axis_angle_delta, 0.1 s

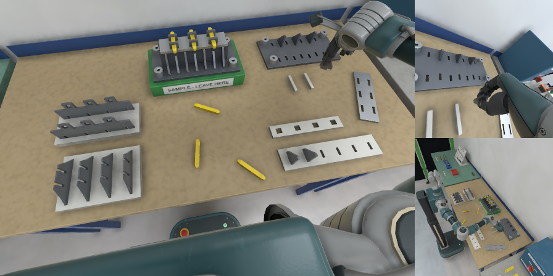R 545 -493 78, 4 -7 -100, 75 -65 8, 1, tips 15 39 125, 24 54 125, 7 55 125, -10 43 56, -22 41 51. Base. Head -10 64. Camera 114 -17 536, 43 -7 -90, -17 -98 0

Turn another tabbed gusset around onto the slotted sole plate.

position: 2.2 -0.9 0.0; rotation: 0.00 0.01 -1.00 10.0; gripper: 0.0; thumb: 0.2 1.8 -0.7; index: -0.2 -0.8 -0.3; middle: -0.1 -0.9 -0.5; ring: 0.0 0.0 0.0; little: 0.1 -0.1 0.1
base: 0.0 0.0 0.0
head: 0.0 -0.1
